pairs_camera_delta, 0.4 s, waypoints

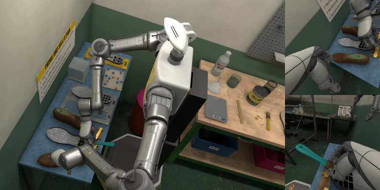R -294 280 1495, 24 68 69, -27 73 -63, 22, tips 15 31 134, 26 69 135, 8 70 135, -11 46 60. L -388 345 1230, -10 71 70, 74 52 -42, 81, tips 11 -2 134, 25 -100 136, 7 -100 136, -11 -100 131. Base. Camera 1439, 24 -60 -76

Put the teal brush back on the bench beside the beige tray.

R: position x=+1 y=+0 z=-1 grip=-15 thumb thumb_x=-3 thumb_y=+41 thumb_z=-19 index index_x=-3 index_y=-20 index_z=-8 middle middle_x=-2 middle_y=-19 middle_z=-9 ring ring_x=+0 ring_y=-1 ring_z=+1 | L: position x=+0 y=+0 z=+0 grip=+1 thumb thumb_x=+0 thumb_y=+1 thumb_z=+0 index index_x=+0 index_y=+0 index_z=+0 middle middle_x=+0 middle_y=+0 middle_z=+0 ring ring_x=+0 ring_y=-1 ring_z=+0 | base forward=+0 left=+0 turn_left=+0.0
